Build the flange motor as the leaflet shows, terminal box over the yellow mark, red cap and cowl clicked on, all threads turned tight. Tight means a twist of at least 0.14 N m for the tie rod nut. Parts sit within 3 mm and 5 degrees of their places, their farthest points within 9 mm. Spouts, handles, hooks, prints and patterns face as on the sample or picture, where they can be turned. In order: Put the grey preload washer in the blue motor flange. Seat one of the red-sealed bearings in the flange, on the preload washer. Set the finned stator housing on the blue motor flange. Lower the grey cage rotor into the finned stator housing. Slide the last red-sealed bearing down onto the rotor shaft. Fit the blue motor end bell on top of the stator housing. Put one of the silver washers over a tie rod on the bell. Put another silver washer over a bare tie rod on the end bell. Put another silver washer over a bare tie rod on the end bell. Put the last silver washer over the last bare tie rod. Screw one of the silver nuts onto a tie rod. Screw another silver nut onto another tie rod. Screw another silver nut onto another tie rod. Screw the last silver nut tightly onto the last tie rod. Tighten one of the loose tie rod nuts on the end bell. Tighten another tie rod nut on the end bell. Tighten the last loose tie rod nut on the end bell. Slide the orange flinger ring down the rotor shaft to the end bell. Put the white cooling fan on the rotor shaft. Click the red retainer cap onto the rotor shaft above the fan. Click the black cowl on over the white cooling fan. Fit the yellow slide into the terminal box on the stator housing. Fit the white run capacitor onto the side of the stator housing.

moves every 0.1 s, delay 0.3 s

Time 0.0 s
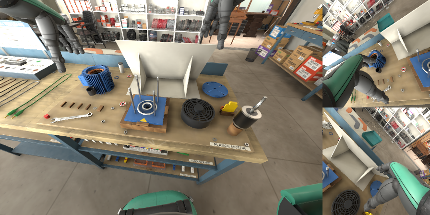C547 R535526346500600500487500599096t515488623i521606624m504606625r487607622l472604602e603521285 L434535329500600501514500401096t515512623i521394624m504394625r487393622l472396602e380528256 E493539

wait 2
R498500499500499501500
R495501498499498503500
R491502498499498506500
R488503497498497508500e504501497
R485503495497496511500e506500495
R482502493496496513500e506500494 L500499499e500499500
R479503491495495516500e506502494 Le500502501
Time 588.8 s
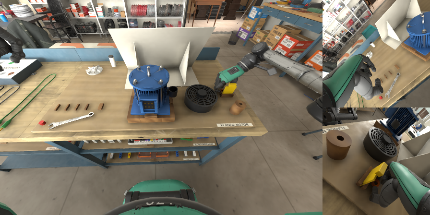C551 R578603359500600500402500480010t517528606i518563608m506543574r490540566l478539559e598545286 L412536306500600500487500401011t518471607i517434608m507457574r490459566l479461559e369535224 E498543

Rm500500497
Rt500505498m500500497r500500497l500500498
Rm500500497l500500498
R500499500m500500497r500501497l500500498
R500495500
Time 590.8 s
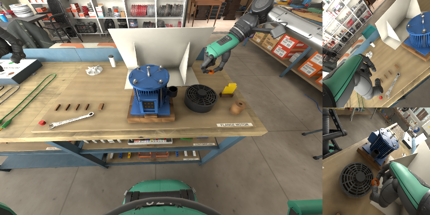C551 R547568350501600500402501480009t518530606i518563608m506545563r490542556l478542551e603532284 L412536306500600500487500401011t518471607i517434608m507457574r490459566l479461559e369535224 E498543

R487495496500519501500
R488496497500519500500
R488496497500519500500
R488496496500519500500e507493491
R488497496500519500500
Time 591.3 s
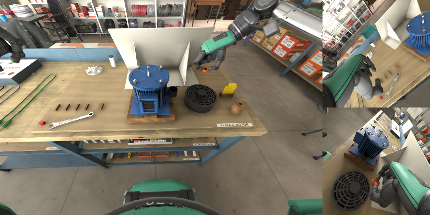C551 R540564348500600500401500513009t518530606i518563608m506545563r490542556l478542551e607531279 L412536306500600500487500401011t518471607i517434608m507457574r490459566l479461559e369535224 E498543

R488498496500519500500
R488499496500519501500
R488499497500519501500
R488499497500519500500
R487499496500519500500
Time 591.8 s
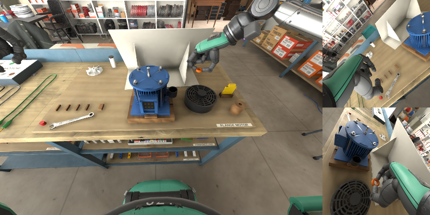C551 R534564347500600500410500543009t518530606i518563608m506545563r490542556l478542551e610530276 L412536307500600500487500401011t518471607i517434608m507457574r490459566l479461559e369535225 E498543

R487499496500519500500
R487498496500519500500
R487497496500519500500e496491504
R487497496500519500500e494491506
R488496497500519500500e493491507
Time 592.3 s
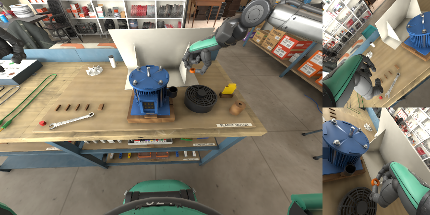C551 R527563345500600500433500574009t518530606i518563608m506545563r490542556l478542551e610527275 L412536307500600500487500401011t518471607i517434608m507457574r490459566l479461559e369535224 E498543

R487496497500519500500
R488496496500518500500
R487496496500516500500
R484494495500511500500t499504498i501492496r500501500
R480491494
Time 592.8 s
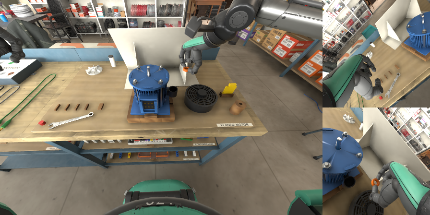C551 R521561343500600500458500591009t518530606i518563608m506545563r490542556l478542551e607523278 L412536306500600500487500401011t518471607i517434608m507457574r490459566l479461559e369535224 E498543

R472486492
R464480490e474484517
R458474488e468479517
R457471488500500500500e466477515
R462475489
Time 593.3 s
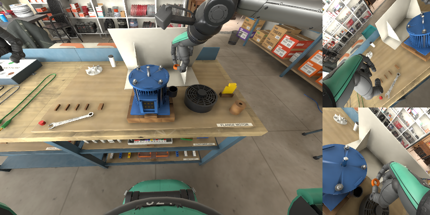C551 R508555339500600500471500596009t517530606i518563608m506545563r490543556l478542551e596517286 L412536306500600500487500401011t518471607i517434608m507457574r490459566l479461559e369535224 E498543

R468478491
R477488493
R485498495
R492505498
R497509499
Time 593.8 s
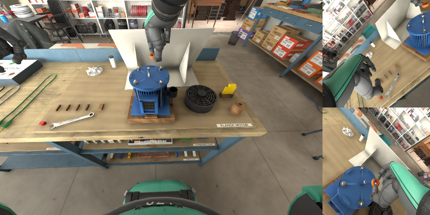C551 R490544334500600500471500596009t517530606i518563608m506545563r490543556l478542551e581509293 L412536307500600500487500401011t518471607i517434608m507457574r490459566l479461559e369535224 E498543

R500507500
hold
hold
hold
R500505500t501509496i503488493m500500501r500500501l500500501
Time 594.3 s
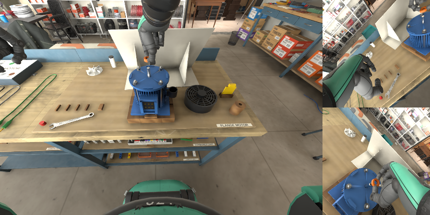C551 R487547334500600500471500596009t517530606i518563608m506545563r490543556l478542551e579510294 L412536307500600500487500401011t518471607i517434608m507457574r490459566l479461559e369535224 E498543

R499510500t502517492i504482488
R500513500t502519490i504479486
R500511500t502521490i504478486m500500499r500500499
R500506500t502521489
Rr500501499l501500499
hold
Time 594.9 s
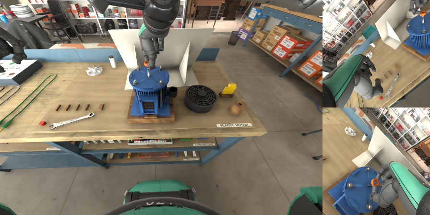C551 R487551334500600500471500596008t517530607i519562608m506545564r490543557l478542552e579511294 L412536307500600500487500401011t518471607i517434608m507457574r490459566l479461559e369535224 E498543

hold
R501501500
R501502501500499500500
R501503501500494500500
R501502500500491500500
R501502500500498500500
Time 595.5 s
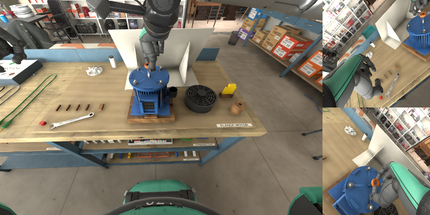C551 R487552334500600500470500596008t517530607i518562608m506545563r490543556l478542551e579512294 L412536307500600500487500401011t518471607i517434608m507457574r490459566l479461559e369535224 E498543

R500502499500508501500e494494500
R499502499500514500500
R500502499500513500500
R500503500500503500500
R500504500500493500500
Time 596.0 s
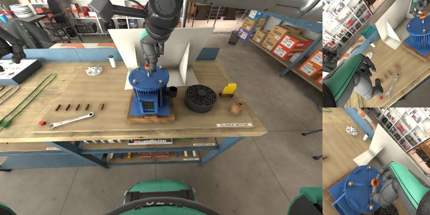C551 R487553334499600500471500596008t517530607i518562608m506545563r490543556l478542551e580512294 L412536306500600500487500401011t518471607i517434608m507457574r490459566l479461559e369535224 E498543

R500505500500492500500
R500506500
hold
hold
hold
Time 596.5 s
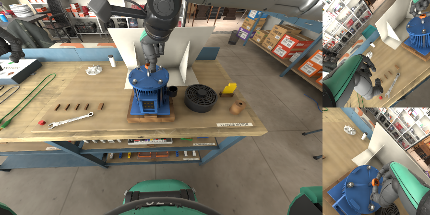C551 R487554334499600500471499596008t516530606i518562608m506545563r490543556l478542551e580512294 L412535306500600500487500401011t518471607i517434608m507457574r490459566l479461559e369535225 E498543

hold
R500503500500494499500
R500504500500489499500
R500505500499497500500
R500507500499508500500
R500507499500514500500
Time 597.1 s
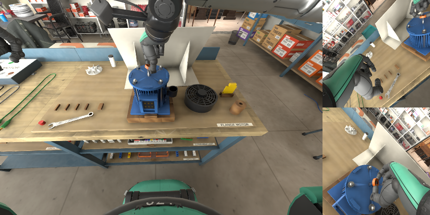C551 R488554334500600501468499595008t516530606i518562608m506545563r490543556l478542551e580512294 L412535306500600500487500401011t518471607i517434608m507457574r490459566l479461559e369535225 E498543

R500507499500513499500t505521490
R500506500500503499500
R500507500500492499500e506503499
R500508500499486500500i504481488e510505498
R500509500499486500500
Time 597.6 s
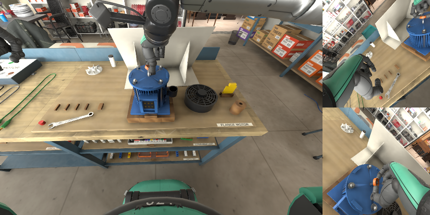C551 R488556334499600500478499598007t516531605i518561607m506545563r490543556l478542551e579512295 L412535306500600500487500401011t518471607i517434608m507457574r490459566l479461559e369535225 E498543

R500510500499496500500
R500511499499508499500
R499512499499514499500
R499512499500513499500t501520491i503481491
R500513500499503499500t502520490i503482493
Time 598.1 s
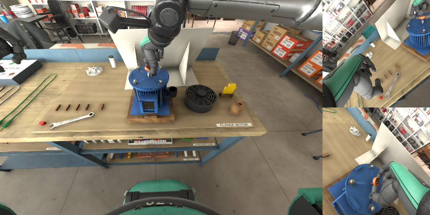C551 R487557335499600500464499593007t519531605i519561605m506545563r490543556l478542551e581514294 L412536307500600500487500401011t518471607i517434608m507457574r490459566l479461559e369535225 E498543

R500514500499493499500
R500512500499492499500
Rt503516492i503485493
hold
Rt502516491i503484492
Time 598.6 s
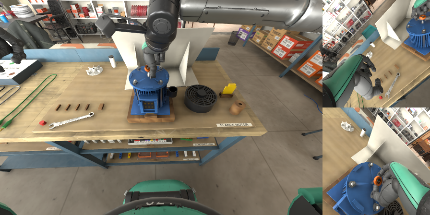C551 R488560334499600500475500597000t517536604i519556604m506545563r490543556l478542551e580515295 L412536307500600500487500401011t518471607i517434608m507457574r490459566l479461559e369535225 E498543

Ri503484490
R499503500
R500501500t502512493i503488493
R500500500t500504498i500495498
Rt500499500i500501500
